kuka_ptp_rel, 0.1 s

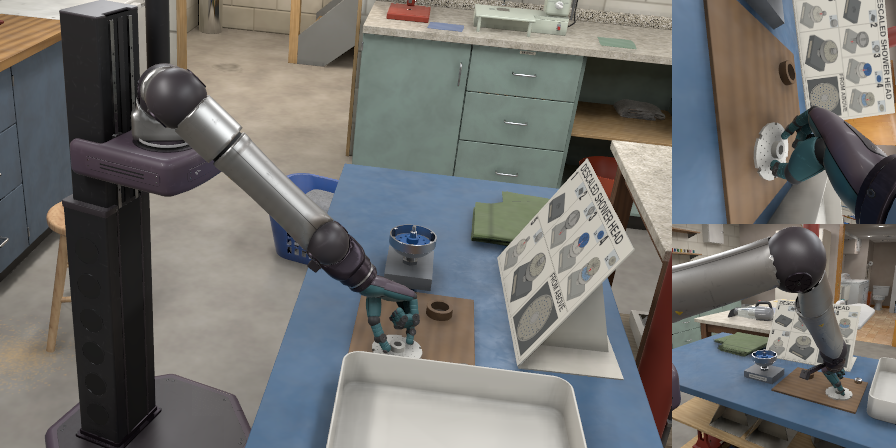R joints 53 74 45 84 -6 8 -106, 656 -158 857, 40 -27 -87, 55 83 0, 24, tips 15 20 124, 15 73 125, 6 43 74, -10 40 66, -21 39 60. Torso joints 763. Base. Camera 984 -1379 1701, -32 84 -44, 92 39 7

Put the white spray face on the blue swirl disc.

GRIP(21.6)
SET_thumb({thumb_x -0.1, thumb_y 3.1, thumb_z 0.0})
SET_index({index_x 0.0, index_y -2.5, index_z 0.0})
